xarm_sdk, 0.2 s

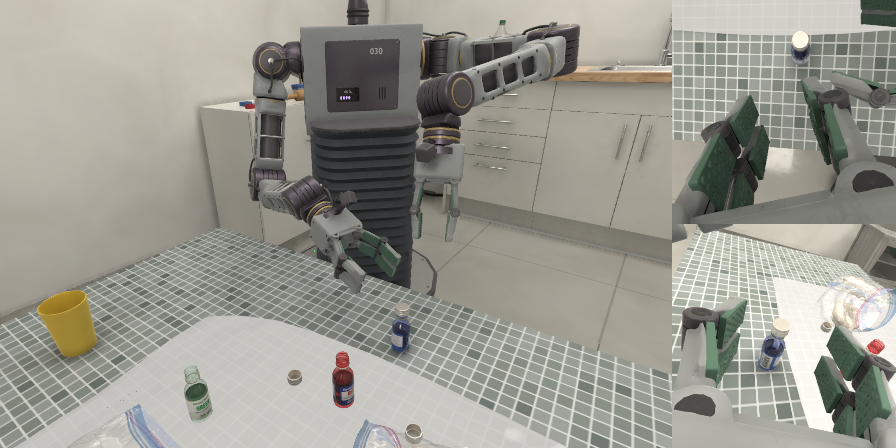R 691 -70 129, 79 51 -35, 54 -84 0, 73. L 678 38 196, 35 -14 -93, -37 -93 0, 42. Camera 1274 -177 488, -91 7 -41, 9 100 -3
right.set_servo_cartesian([691.4, -69.8, 129.2, 179.4, -69.8, 33.5])
right.set_gripper_position(555)
left.set_servo_cartesian([677.8, 38.3, 195.9, -179.8, -21.9, -22.0])
left.set_gripper_position(318)

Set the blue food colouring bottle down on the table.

finish()
